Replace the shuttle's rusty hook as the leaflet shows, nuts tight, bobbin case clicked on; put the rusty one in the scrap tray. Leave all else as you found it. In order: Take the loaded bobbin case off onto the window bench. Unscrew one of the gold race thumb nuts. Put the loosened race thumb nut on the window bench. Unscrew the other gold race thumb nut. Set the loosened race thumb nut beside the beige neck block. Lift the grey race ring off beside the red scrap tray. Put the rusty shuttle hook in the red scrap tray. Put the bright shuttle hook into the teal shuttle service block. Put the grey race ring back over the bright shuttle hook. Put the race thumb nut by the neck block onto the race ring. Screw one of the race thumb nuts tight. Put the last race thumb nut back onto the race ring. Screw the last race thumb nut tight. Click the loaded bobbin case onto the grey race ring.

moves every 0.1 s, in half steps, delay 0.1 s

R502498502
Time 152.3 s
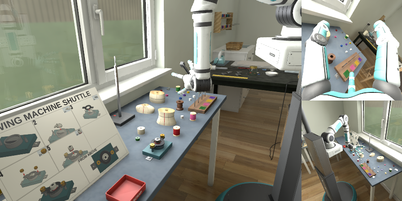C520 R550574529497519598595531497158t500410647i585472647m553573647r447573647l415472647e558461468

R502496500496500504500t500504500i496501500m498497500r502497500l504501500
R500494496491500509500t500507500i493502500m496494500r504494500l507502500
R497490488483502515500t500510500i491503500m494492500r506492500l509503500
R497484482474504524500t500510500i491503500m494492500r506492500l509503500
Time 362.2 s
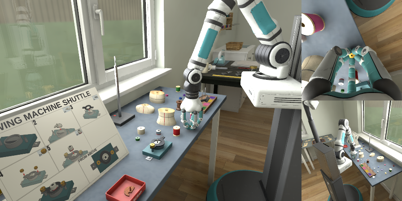C520 R546621487500600500460500408013t500486647i513495646m508512647r492512647l487496647e590467494

R502458500
R500446498500498500500
R491444491500486500500m493488493r507487492l513505493
R479452481500468500500
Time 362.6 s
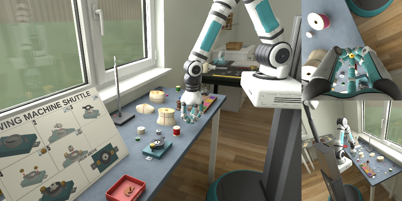C520 R545612486500600500462500408013t500486647i513495646m508512647r492512647l487496647e597463495

R461470465500444500500
R446486450500424500500
R438494442500414500500
R436496440500408500500
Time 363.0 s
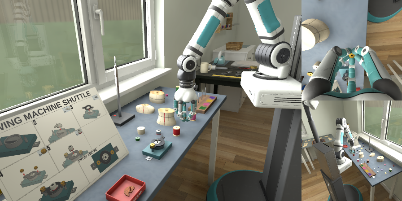C520 R535606477500600500508501400013t500486647i513495646m509511647r492512647l487496647e598463492

R435498438500406500500
R435498438498406500500
R436498440498406500500r506486492
R438500442498410500500
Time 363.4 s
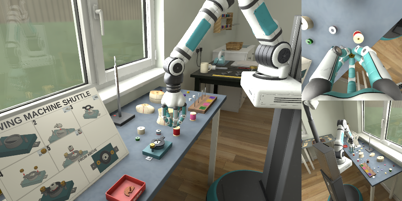C520 R519606461501600500578500437013t500486647i513495646m509511647r492512647l487496647e587471484

R450506451498426502500
R463512465500446502500
R479514481500468502500
R494514494498486502500
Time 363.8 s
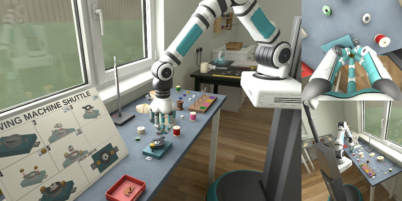C520 R510608453500600501596500473013t500486647i513495646m509511647r492512647l487496647e582477480

R502512500
R502508502
R502504502
R502502502
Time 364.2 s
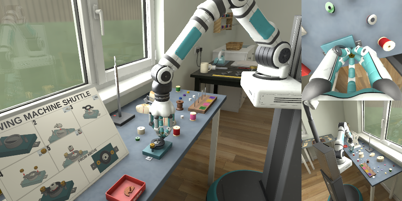C520 R510611453500600500597500477013t500486647i513495646m509511647r492512647l487496647e580479479

Ri489505494l513504492
hold
hold
R502500502500502500500
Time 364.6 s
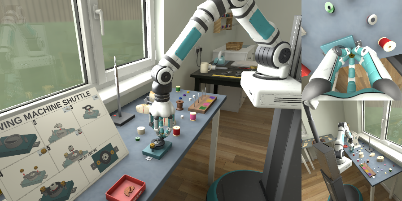C520 R510612453500600500597500477013t500486647i513496647m509511647r492512647l487496647e580479479

R502502502500504500500
R502504502500504500500
R502504502500512500500
R502500502500548500500
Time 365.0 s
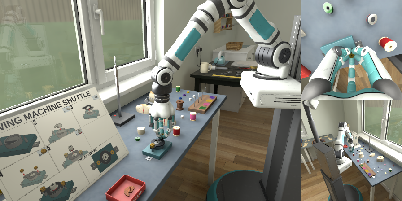C520 R510612453500600500596500473013t500486647i513496646m508511647r491512647l487495647e579479479

R502500502500584500500
R502500502500600500500
R502500502500602500500
R502500502500604500500
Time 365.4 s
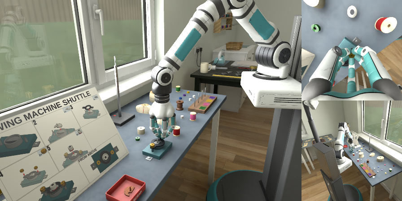C520 R510612453500600500563500422013t500486647i513496646m508511647r491512647l487496647e579480479

R502500502500604500500
R502500502500604500500
R502500502500604500500
R502500502500604500500
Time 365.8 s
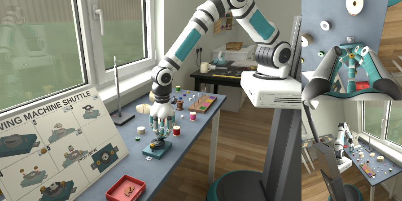C520 R510612453500600500488500401013t500486647i513496647m509511647r491512647l487496647e579480479

R502500502498604500500
R502500502498604500500
R502500502500604500500
R502500502500604500500
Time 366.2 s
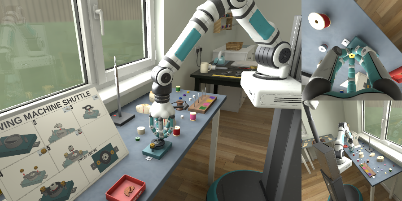C520 R510613453500600500421500439013t500486647i513495647m509511647r491512647l487496647e579480479

R502500502500604500500
R502500502500604500500
R502500502500604500500
R502500502498604500500
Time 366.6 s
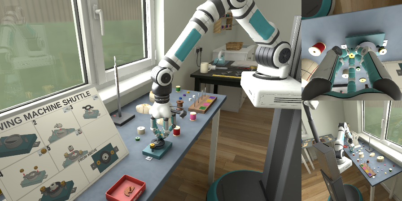C520 R510613453500600501401500513013t500486647i513495647m509511647r491512647l487496647e579480479

R502500502498604500500
R502500502500604500500
R502500502500604500500
R502500502500604500500
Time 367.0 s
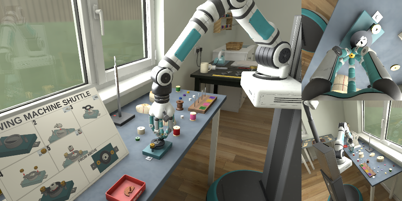C520 R510613453500600500440500580013t500486647i513495647m509511647r491512647l487496647e579480479

R502500504500604500500
R502500502500602500500
R502500502500604500500
R502500502500602500500
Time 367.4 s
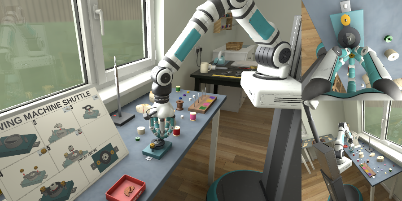C520 R509613453500600500524500597013t500486647i513495647m509511647r491512647l487496647e579480479

R502500502500568500500
R502500502500526500500
hold
hold
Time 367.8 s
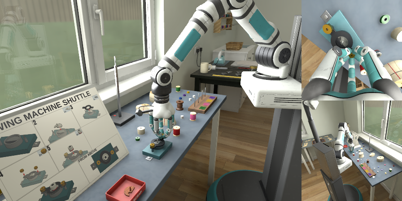C520 R509613453500600500553500585013t500486647i513495647m509511647r491512647l487496647e579480479

Rt500506497i493503496m496493496r504492496l508502496
Rt500501499i499501499m499499499r501499499l501500499
R504500502500496500500t500499500i501500500m500501500r500501500l499500500
R504500502500488500500m500501500r499500500
R502500502500452500500t500499500i501500500m501501500r499500500l499500500
R502500502498414500500r499501500
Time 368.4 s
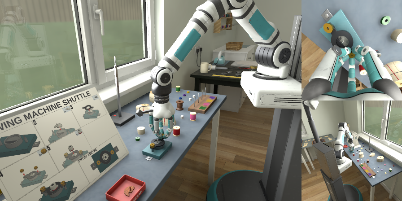C520 R510613453500600500545500589016t500484647i515495647m509513647r491513648l485495647e579480479

R502498502498398500500t500496499i504499499m503503499r498504499l496499499
R502498502500396502500t500494499i506498499m503504499r497504499l495498499
R502498502500396502500t500496500l496499500
R502498502500396500500i502499500m501502500r499502500
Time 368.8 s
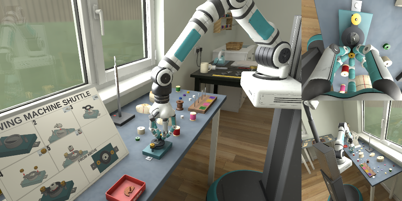C520 R510613453500600500471500596024t500479646i519494646m512515646r489516647l482494646e579480479

R502498502500396500500i500500501
R502498500500396500500t500501500
R502496500500396500500
R502496502500396500500
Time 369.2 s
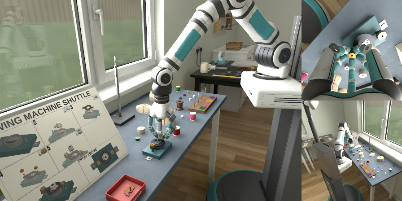C520 R510613453500600500411500546026t500479647i520493647m512517646r488517647l480494647e579480479

R502498502500396500500
R502498502500396500500
R502498500500396500500
R502498502500396500500
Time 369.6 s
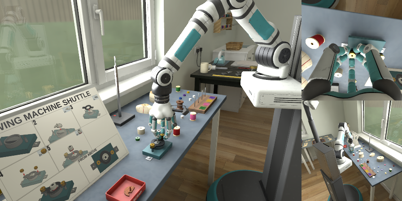C520 R510613453500600500405500469025t500480647i520493647m512517646r488517647l480494647e579480479

R502498502500396500500
R502498502500396500500
R502498500500396500500
R502498500500396500500
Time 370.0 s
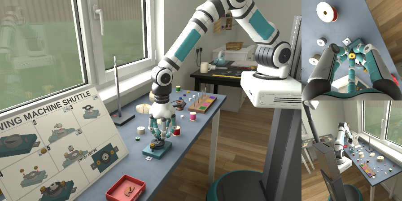C520 R510613453500600500455501410025t500480647i520493647m512517646r488517647l480494647e579480479

R502498502500396502500
R502498502498396502500
R502498502500396500500
R502498502500396500500
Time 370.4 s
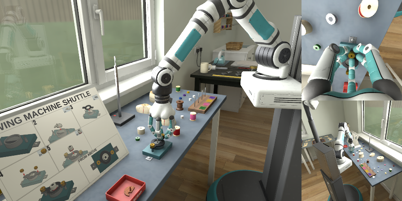C520 R510613453500600500542500409025t500480647i520493647m512517646r488517647l480494647e579480479

R502498500500396500500
R502498502500398500500
R502498502500400500500
R502498502500432500500
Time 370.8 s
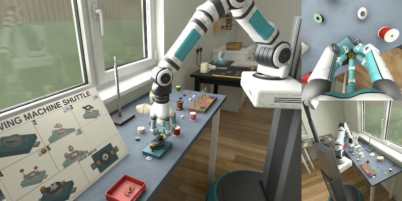C520 R510613453500600500590500456025t500480647i520493647m512517646r488517647l480494647e579480479

R502498502500472500500
hold
Rl501500500
Rt500502500i498501500r500499500l502501500
Rt500505500i495502500m497497500r502496500l505502500
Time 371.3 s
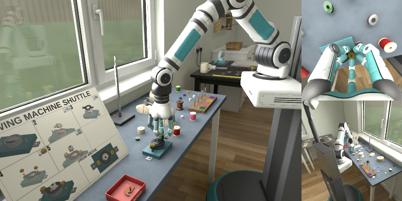C520 R510613453500600500597500477025t500480647i519493647m512517646r488517647l480494647e579480479

Rt500506500i495502500m497496500r503496500l505502500
R502498500500502502500t500506500i494502500m497496500r503496500l505502500
Ri494502500m497496500r503496500l501500500
R502498502500502500500t500500499i494502499m497496500r503496500
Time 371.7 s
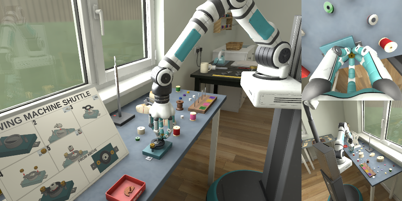C520 R510613453500600500597500476016t500485648i515495648m510513647r491513647l485495647e579480479

R502498502500506500500t500503498i497501498m499499499r501498499l503501498
R502500502500538500500t500507497i493502496m497496497r504495496l509503496
R502498500500578500500t500509496i490503494m495493495r506492494l512504494
R502498502498600500500t500509496m495493495
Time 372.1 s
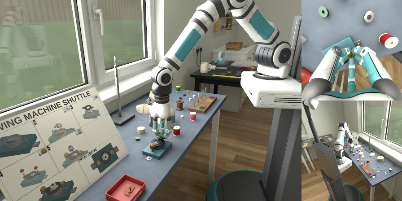C520 R510613453500600500590500456014t500486647i513496647m509512647r491512647l485496647e579480479

R502498502498604500500i489504493m494492494r506490494l511503494
R502498502500604500500t500510495i487504492m492491493r506489493l512503493
R502498500500604500500r507488492l513504493
R502498500500604500500
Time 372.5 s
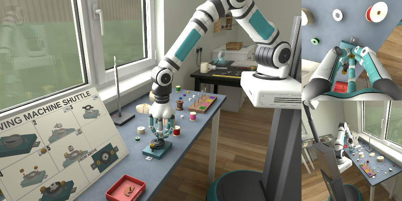C520 R510613453500600500532500405013t500487647i513496647m509512646r492512647l486496647e579480479

R502496502500604500500
R502496502500604500500r507489493
R502498502500604500500
R502498502500604500500
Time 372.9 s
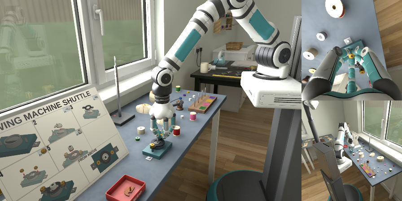C520 R510613453500600501446500416013t500487647i513496647m509512646r492512647l486496647e579480479

R502496502498604500500
R500498502498604500500
R500498502500604500500
R502496502500604500500
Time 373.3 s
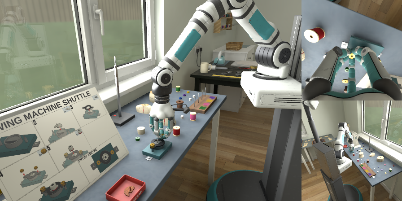C520 R510613453500600500405500469013t500487647i513496647m509512646r492512647l487496647e579480479

R502498502500604500500
R500498502500604500500
R500498502500604500500i488509492m491491493r506487492l512503493
R500498504500604502500i489512492
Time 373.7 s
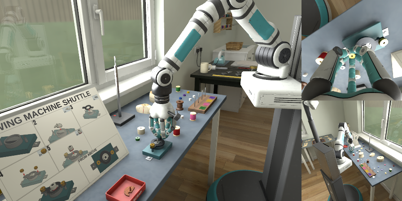C520 R510613453501600500411501546013t500487647i511490647m510512646r492513647l487496646e579480479

R500496502500604502500i491515493l510503494
R500496502500606500500i493515494m490490493
R500496504500606500500r506488493l510504494
R500496504500604500500i493514494m492488493
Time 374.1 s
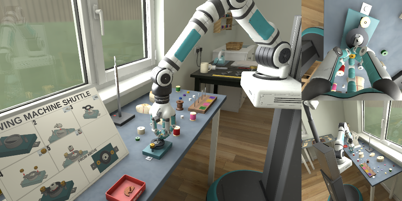C520 R510613452501600500472500596012t500488647i510492646m508513646r491511646l487495646e579480479

R502498504500604500500
R502498506500604500500
R502498506502604500500
R504498506502604500500
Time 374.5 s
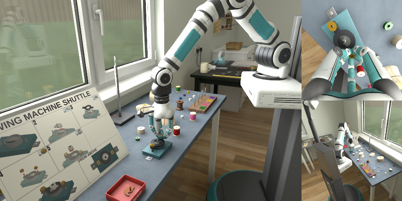C520 R509613452500600500557500582012t500488647i511494646m507513647r490511647l487495647e579480479

R504498504500580500500m494487492r509489492l511505494
R504498504500538500500
hold
hold
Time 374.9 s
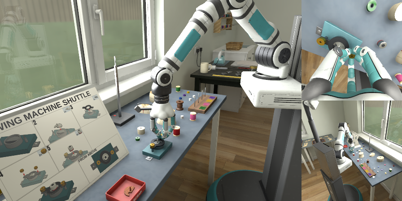C520 R509613452500600500583500556012t500488647i511494646m508513646r490511647l487495647e579480479

Rt500506496i493509495m496490494r507492494l508505495
Rt500502499i498503499m499497499r502497499l503502499
R506498504500496500500t500499500i501500500m500501500r499500500l499500500
R504498504500488500500
R504498504500452500500m501501500r500501500
R504498502502414500500t500500499i501501499r500501499l499500499
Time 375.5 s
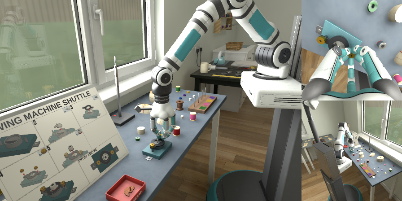C520 R509613453500600500578501563016t500485647i513493647m508514647r488512647l485494647e579480479

R504498502502398500500t500498499i503500499m502502499r499503499l497500499
R504498502500394500500t500494499i507499499m504504500r497506499l494499499
R504498502500396500500t500494499i507499500m503503500r498505500l495499500
R502498502500396500500i504500501m502501501r500503501l498500501
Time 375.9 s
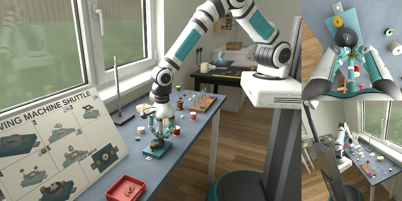C520 R510613453500600500512500599023t500481646i517493646m510516646r487515646l481494646e579480479

R500498500500396500500t500499500
R500498502500396500500i500501500l501500500
R502498502500396500500r501499500
R502498502500396500500
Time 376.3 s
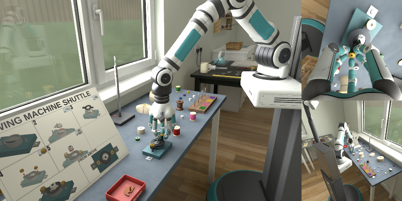C520 R510613453500600500438500578026t500479646i520493647m512517647r487517647l481494647e579480479

R502498500500396500500t500501500
R502498500500396500500
R502498502500396500500
R502498502500396500500m502500500
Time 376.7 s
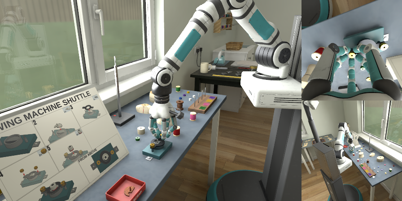C520 R510613453500600500401500511024t500480646i519493646m511517647r488516647l481493647e579480479

R502498502500396500500m502500500
R502498502500396500500
R502498502500396500500
R502498500500396500500
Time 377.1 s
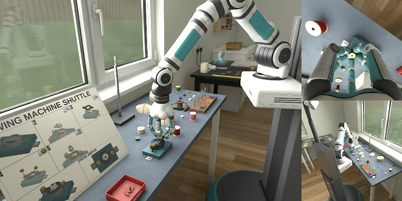C520 R510613453500600500423500436025t500480646i519493646m512516647r488516647l481493647e579480479

R502498500500396500500
R502498500500396500500
R502498502500396500500
R502498502500396502500m499500500r501501500
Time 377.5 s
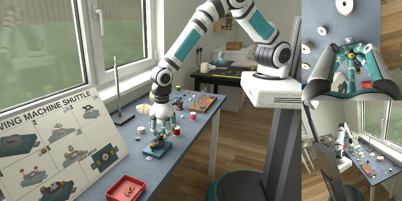C520 R510613453500600500491500400025t500480646i519493646m513516647r488516647l481493647e579480479

R502498502500396502500
R504498502500396500500
R502498502500396500500
R502498502500396500500r499500500
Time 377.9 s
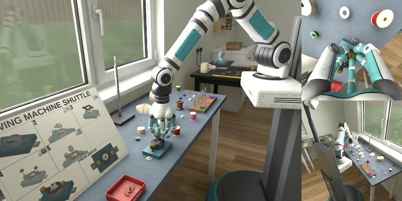C520 R510613453500600500565500424024t500480646i519493646m512516647r489516647l481493647e579480479

R502498500500398500500
R502498500500428500500
R502498502500470500500
hold
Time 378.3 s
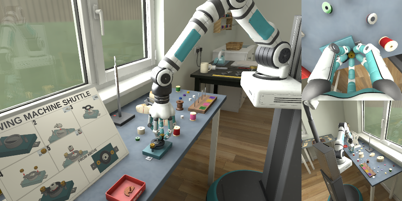C520 R510613453500600500597500476025t500480646i519493646m512516647r488516647l481493646e579480479

hold
Rm500499500r501499500l500501500
Rt500504500i497501500m498496500r503497500l503502500
Ri496502500m497496500r503496500l504502500
Rt500504500i496502500m497496500r503496500l504501500
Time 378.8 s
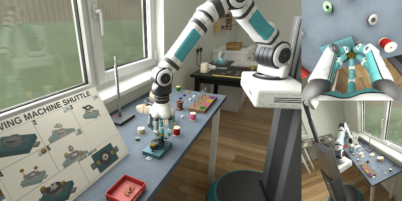C520 R510613453500600500597500476021t500482646i518494646m511515647r489515647l482494647e579480479

R502498502500502500500t500504500i495502500m496496500r503495500l505501500
R502498502500510500500t500504500i495501500m497496500r503495500l501500500
R502498502500546500500t500499500i495501500m499499499r501499499
R502500502500584500500t500502499i499500499m498497498r502497498l503501499
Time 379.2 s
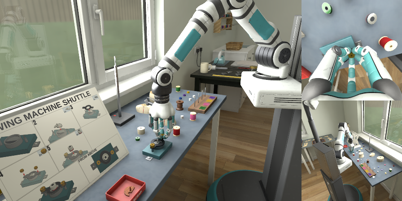C520 R510613453500600500595500468014t500484647i514495647m509512648r491512648l484495647e579480479

R502500502500602500500t500505497i495502496m495494495r505493495l508502496
R502498500500604500500t500509496i491504494m492490494r507489493l512503494
R500498502500604500500t500510495i489505493m490489492r507485491l514503492
R500498502500604502500t500508496i492505495m492492494r503485493l512503494
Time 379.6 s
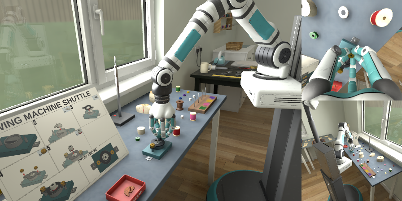C520 R510613453501600500538500408013t500485647i512495646m509510647r496515647l485496647e579480479

R500498502500604502500i493505496m492493495r499483494l511502495
R500498502500604500500t500508496i493506496m491491494r496481493l513502494
R498498502500606500500t500509495i492507495m490490493r495479493l515502492
R498498502500606500500i492506495r503485493
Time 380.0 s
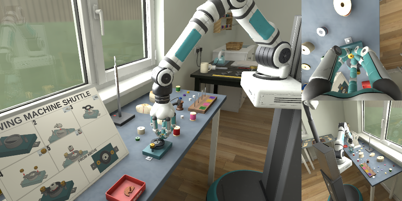C520 R510613452500600500470500405012t500486646i512496646m509508647r498514646l485495647e579480479

R498498504500604500500l514504492
R500498504500604500500i492503495m490492493r503486493l514505492
R500498504500604500500
R500498506500604500500
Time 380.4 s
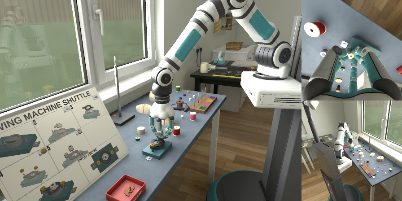C520 R510613452500600500407500464011t500486646i512497646m510507646r500514646l485495647e579480479

R500498506500604500500
R502498506500604500500
R502498506500604500500m488493492
R502498506500604498500
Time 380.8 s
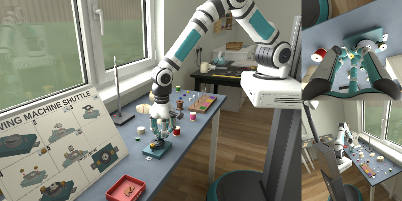C520 R509613452500600500405500532011t500486646i512496646m510507646r500514646l485495647e579480479

R504498506500604498500
R504498506500604500500
R506498506502604500500
R506498504500604500500
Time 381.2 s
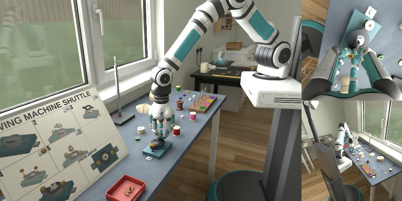C520 R509613453500600500465500594011t500486646i512496646m510507646r500514646l485495647e579480479

R506498504500604500500t500508496i492503496m487494493r502486493l514503492
R506498504500604498500
R506498502500604498500
R506498502500604500500
